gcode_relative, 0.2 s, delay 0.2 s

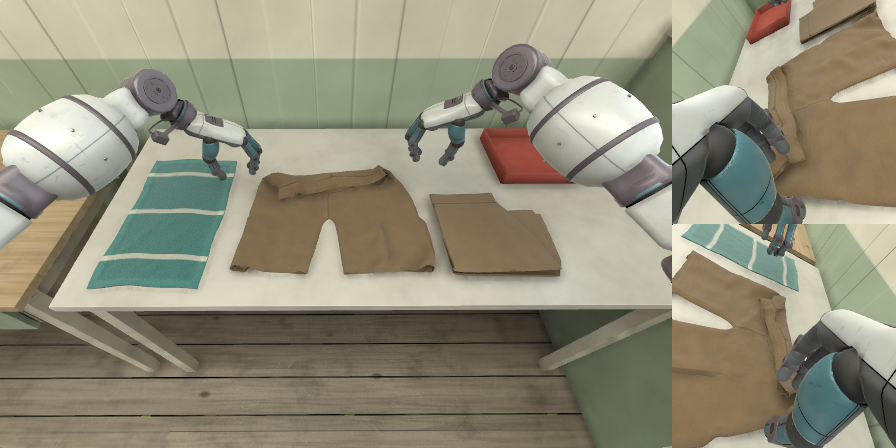R 748 -238 207, 0 0 -100, 35 94 0, 45, tips 21 26 153, 30 91 155, 5 91 154. L 741 258 166, 0 0 -100, -37 93 1, 56, tips 21 -20 153, 30 -96 154, 6 -96 155. Base. Head 0 52. Camera 137 0 715, 61 0 -79, 0 -100 0

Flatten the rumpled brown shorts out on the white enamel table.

T1 G91 G1 X0.0 Y0.0 Z0.0 A0.0 B0.0 C0.0 S44.4
T2 G91 G1 X9.4 Y-19.6 Z-13.8 A0.0 B0.0 C5.8 S55.9
